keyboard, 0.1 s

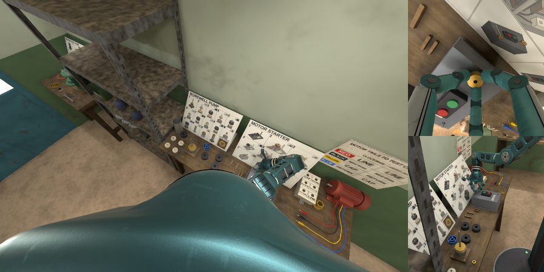R 352 826 236, 3 100 -3, 93 -4 -36, 20, tips 0 -19 152, 15 9 152, -15 9 152. Base. Camera 926, 0 86 52, 100 0 0

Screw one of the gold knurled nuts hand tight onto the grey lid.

> e13 x15
